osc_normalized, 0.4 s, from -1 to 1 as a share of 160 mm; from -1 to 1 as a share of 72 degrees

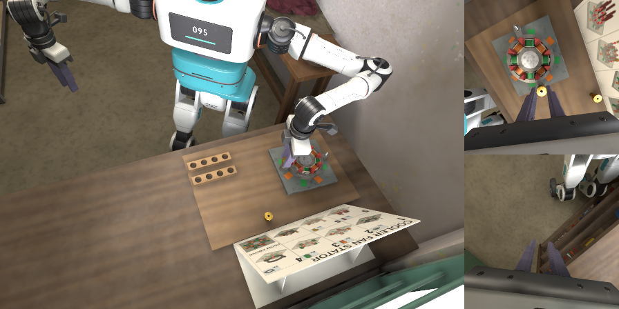R 359 -390 191, 0 0 -100, 28 96 0, 32. L 342 376 103, -1 0 -100, 94 35 -1, 25. Base. Camera 864 279 900, -51 -9 -85, -29 95 8

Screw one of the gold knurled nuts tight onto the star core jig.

[0.000, 0.000, 0.000, 0.000, 0.000, 0.000, 0.50, -0.002, -0.001, 0.001, 0.000, 0.002, -0.095, 1.00, 0.000, 0.000, 0.000]
